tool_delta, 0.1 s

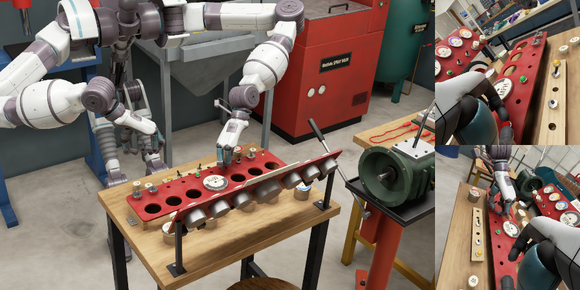R -216 825 1306, 0 100 0, 100 0 5, 15, tips 24 33 133, 26 83 136, 9 54 93. L 53 932 1411, -2 99 -10, 30 10 95, 4, tips 25 -40 134, 27 -72 136, 9 -56 79. Base. Camera 1806, 1 51 86, 100 -3 0

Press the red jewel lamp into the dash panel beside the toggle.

R499501501500500500499t500500499i500499499m500501500 L500502515499500500496t504472484i506527482m500500499 B500500500
